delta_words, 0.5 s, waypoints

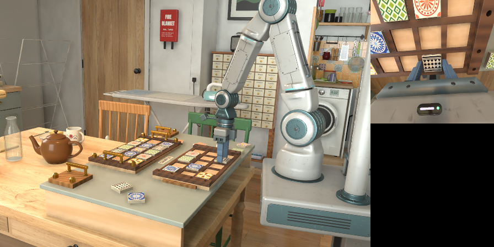R 158 414 1210, -1 100 -2, 41 2 91, 51. Base. Camera 556, 1 23 97, 100 -4 0

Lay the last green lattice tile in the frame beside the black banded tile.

R right 9 up 18 away 17 tipaway 0 B500500500
